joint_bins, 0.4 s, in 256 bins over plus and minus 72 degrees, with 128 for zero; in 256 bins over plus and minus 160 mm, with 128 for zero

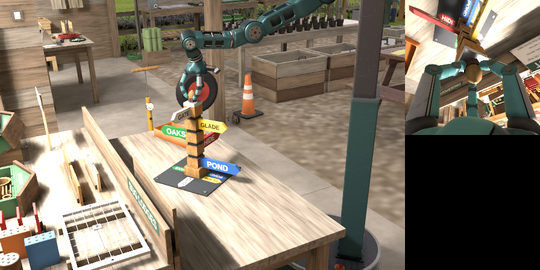R joints -33 60 35 -22 -113 -46, 573 288 379, 12 18 -98, 26 94 21, 30, tips 0 -23 152, 20 12 152, -20 12 152. Torso joints 841. Base. Camera -89 1878 892, 34 -86 -38, -94 -35 -5

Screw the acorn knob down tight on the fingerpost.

128 126 132 123 133 109 61 128 121 129 135 133 130 120 132 130 128 128 128 128
